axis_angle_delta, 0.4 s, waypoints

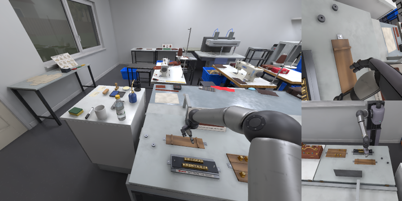R 547 -234 107, -36 -24 -90, 87 24 -42, 70, tips 12 -2 105, 20 80 105, 5 80 105, -8 34 55. Base. Camera 140 -2 671, 82 0 -57, 0 -100 0

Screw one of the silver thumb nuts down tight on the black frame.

position: 8.2 16.6 1.4; rotation: 0.49 -0.36 0.80 26.9; gripper: 7.1; thumb: 0.0 -0.1 0.0; index: 0.0 0.1 0.0; middle: 0.0 0.0 0.0; ring: 0.0 0.0 -0.1
base: 0.0 0.0 0.0
